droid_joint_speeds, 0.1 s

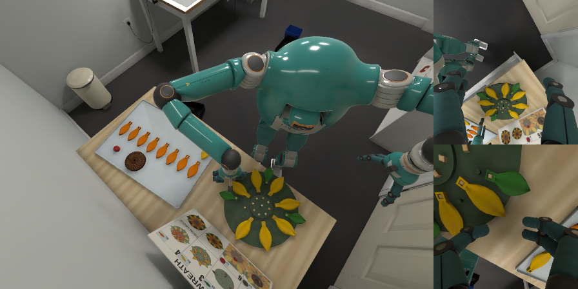R joints 96 78 -90 124 -94 70 -39, 402 -240 842, 0 0 -100, 28 -96 0, 50, tips 0 -34 131, 12 33 132, -12 33 132. L joints 120 86 -75 128 -64 93 90, 359 223 1058, 0 1 -100, 93 36 0, 126, tips 0 75 145, 12 -74 147, -12 -74 147. Torso joints 438. Base. Camera 640 -198 1711, -40 -14 -90, -24 97 -5

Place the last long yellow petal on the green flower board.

[-0.18, 0.32, 0.03, 0.17, -0.05, -0.07, 1.91, 0.60, 0.000, 0.000, 0.000, 0.000, 0.000, 0.000, 0.000, 0.000, 0.000, -0.05, -0.02, -0.03, 0.00, -0.03, -0.04, -0.01, 0.00, 0.000, 0.000, 0.000, 0.000, 0.000, 0.000, 0.000, 0.000, 0.000, 0.012, 0.000, 0.000, 0.00]
